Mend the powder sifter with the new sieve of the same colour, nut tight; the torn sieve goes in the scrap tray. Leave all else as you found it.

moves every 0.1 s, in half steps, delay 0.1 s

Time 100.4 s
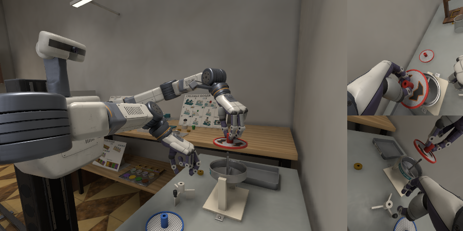C509 R503568382500600500600500492031t516525624i524571625m506571625r490540565l479539559e443512310 L542539389500600500457500590013t515467624i524440625m507438625r490459558l479459552e490501480

R566512395m500502501r500500501 L583542573
R566522393 L583554573r500499499e507536507
R566524393 L581562573
R564528394 L578568570
R564528394 L574572568
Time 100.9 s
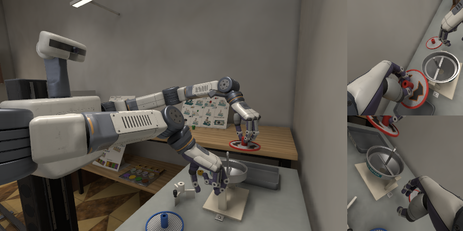C509 R518571358499600500600501492036t515521624i524573625m506573625r490540566l479539560e437515300 L562550406500600500457500590013t515467624i524440625m507438625r490458556l478458551e492509482

R564528394 L571578565
R561526396 L564580559
R558522401 L555584550
R551518416 L543576539
R541510437 L526564523
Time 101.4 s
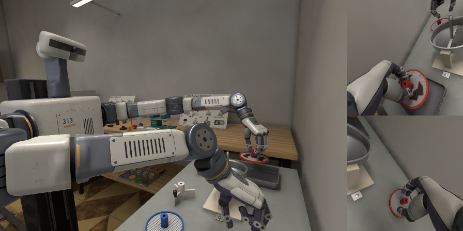C509 R533577333499600500600501492037t515521624i524573625m506573625r490540566l479539560e435522297 L577569420499600499457500590013t515467624i524440625m507438625r490458556l478458551e495522476

R524506460 L512540511
L505520505
R501500496
hold
hold
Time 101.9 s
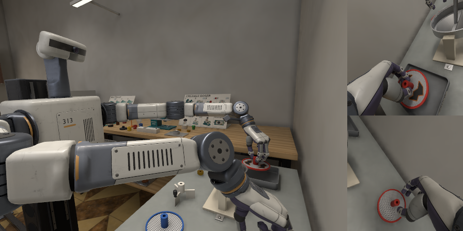C509 R538578326500600500600500492037t515521624i524573625m506573625r490540566l479539560e436524298 L580576423500600500457500590013t515467624i524440625m507438625r490458556l478458551e495527472

L500516500
L500536500e498510502
L498556500
L500560498
L500552498
L500536500
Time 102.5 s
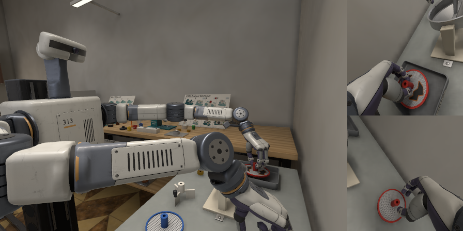C509 R538578326500600500600500492037t515521624i524573625m506573625r490540566l479539560e436524298 L579585423500600500457500590013t515467624i524440625m507438625r490458556l478458550e495530472

L500518500
hold
hold
hold
R502518498 Lt501492498i499504499m500504499
R502536498 Lt500499500i500500501m500501500
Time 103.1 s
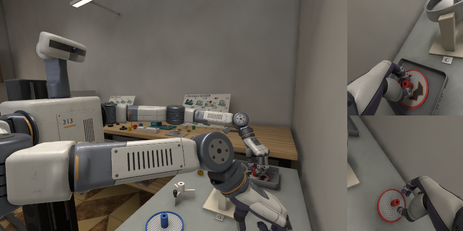C509 R538578326500600500600500492037t515521624i524573625m506573625r490540566l479539560e436524298 L580589423500600500457500590013t515467624i524440625m507438625r490458556l478458550e495533471

R502554498 Lt500502500i500498500m500498500
R502558500t500506500i500495500m500494500 Lt500504500i500496500m500496500
R502548500t500512500i500489500m500488500 Lt500509500i500489499m500490500r500501502l500501501
R500532500i500489500m500488500 Lt500510500r500503503l501502505
Rt500510500i500490500m500494499 Lt500506500i500493500r500501506l500502504
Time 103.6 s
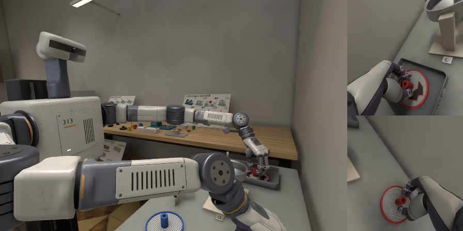C509 R538589326500600500600500492027t515526624i524568625m506568626r490540566l479539560e437529299 L580590423500600500457500590023t515472624i524435625m507433625r490458556l478458551e495533471

Rt500499500i500495500 Lm500499500r500501504l500502506
R500502500t500501500i500499500m500497499 Lr500500503l500501504
Rt501508497i499497498m500493498r500500498l500500498 Lr500500502l501501504
Rt501513496i499496498m500493498r500500497 Lr500500502
Rl501500497 Lr500500502
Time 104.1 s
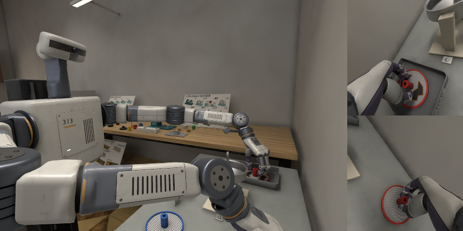C509 R538590326500600500600500492016t515530625i524561625m506561625r490540566l479539559e437530299 L580590423500600500457500590035t515478624i524428625m507428625r490460563l478461558e495533471

R500498500t501513496i499495499m499493498r500500497 L500496500r500500502
R500484500t501513496r500500497l501500498 L500484500r500500502
R500464502i499494498m499492497l500500498 L500466502500498500500
R500434508t501514496m500492497r500500497l500500498 L498442502500490500500
R499414516i499493498l500500498 L493426505500480500500t500503500i500497500m500497500
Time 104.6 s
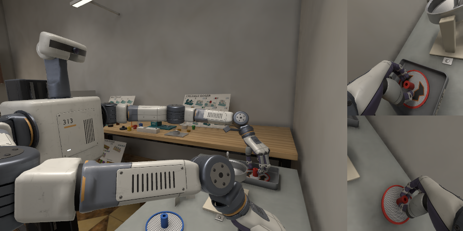C509 R538588326500600500600500492014t516532624i524561625m506561626r490540561l479539555e436529299 L580587423500600500457500590035t515478624i524428625m507428625r490460566l479461559e495532472

R500398531r500501497l500501498 L484422511500470500500e486444571
R501396545t501515495l500501498 L472428519500464500500e480436582
R503400560m500492496r500501498l500501498 L455444530500462500500e469442596
R501410567m500491496 L442464537500462500500e460452598
R501416578r500501499l500501499 L432480544500462500500e454460597
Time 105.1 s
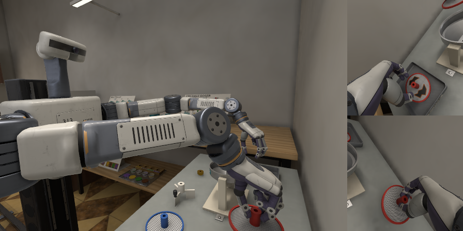C509 R538566334500600500600500492013t516532624i524560625m506561626r490541558l479541552e438518301 L575570426500600500437500578041t515481624i524425625m507425625r490460566l479461559e491519488

R501422586 L428494543500462502500
R502430592t501516494i498492497r499501499l500501499 L428502543498462502500
R503436596r499501499 L428506543498462502500
R502446602t501517494 L430504545500462502500
R502454606 L433500542500464502500
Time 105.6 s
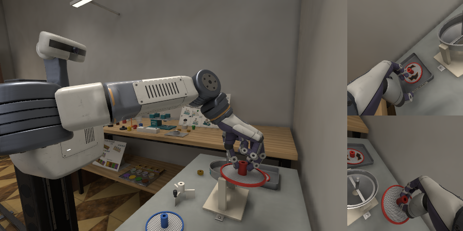C509 R538548354500600500600500492013t515532624i524560625m507560625r490542556l478542551e444508312 L558568436500600500416501554041t515481624i524425625m507425625r490460566l479461559e480512509

R501464608 L444494534500470500500e463492544
R502474606 L460494527500476500500
R502488592 L479494514
R502506574
R502524543
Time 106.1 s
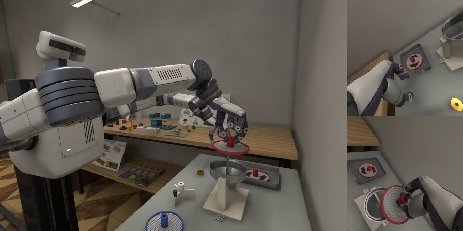C509 R538539379500600500600500492013t515532624i524560625m507561625r490542556l478542551e450502329 L546568444501600499406501534041t515481624i524425625m507425625r490460566l479461559e472512518

R500532518
R500524502
hold
hold
hold
